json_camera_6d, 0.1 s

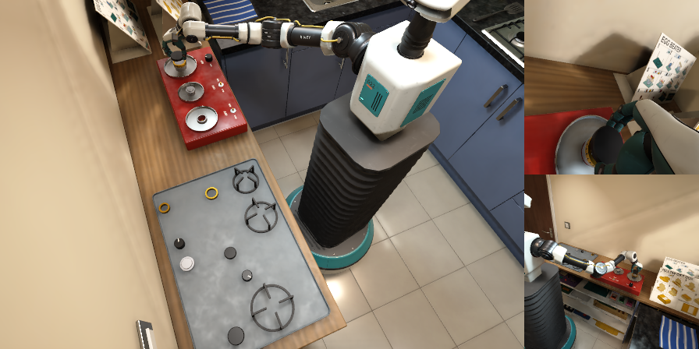R -363 -510 1340, 1 49 87, -93 -32 19, 52, tips 15 13 124, 24 80 125, 7 81 125, -10 42 56, -22 42 51. Base. Camera 1975, 0 -49 -87
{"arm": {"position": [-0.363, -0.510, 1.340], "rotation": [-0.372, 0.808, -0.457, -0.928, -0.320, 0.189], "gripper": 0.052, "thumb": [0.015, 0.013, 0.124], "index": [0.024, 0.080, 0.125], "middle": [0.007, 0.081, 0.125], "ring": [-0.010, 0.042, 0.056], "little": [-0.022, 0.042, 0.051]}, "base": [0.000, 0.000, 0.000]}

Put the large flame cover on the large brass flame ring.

{"arm": {"position": [-0.365, -0.513, 1.352], "rotation": [-0.383, 0.809, -0.447, -0.924, -0.332, 0.191], "gripper": 0.037, "thumb": [0.016, 0.031, 0.121], "index": [0.023, 0.071, 0.124], "middle": [0.006, 0.071, 0.123], "ring": [-0.011, 0.042, 0.056], "little": [-0.021, 0.041, 0.052]}, "base": [0.000, 0.000, 0.000]}
